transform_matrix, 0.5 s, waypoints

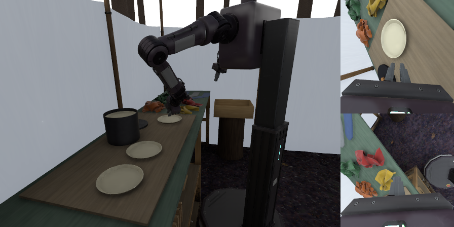R 438 -297 1065, 31 0 -95, -95 -1 -31, 0. L 417 216 913, 66 -17 -73, -71 17 -69, 14. Base. Camera -446 923 1266, 73 -61 -30, -65 -76 -4
right matrix: 0.007 -0.951 0.308 0.438 -1.000 -0.006 0.004 -0.297 -0.002 -0.309 -0.951 1.065; gripper: 0.000
left matrix: -0.246 -0.707 0.663 0.417 -0.969 0.175 -0.173 0.216 0.006 -0.685 -0.728 0.913; gripper: 0.014
base: 0.000 0.000 0.000

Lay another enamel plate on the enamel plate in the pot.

right matrix: 0.007 -0.951 0.309 0.438 -1.000 -0.006 0.003 -0.298 -0.001 -0.309 -0.951 1.065
left matrix: -0.311 -0.673 0.671 0.425 -0.950 0.217 -0.223 0.155 0.004 -0.707 -0.707 0.856
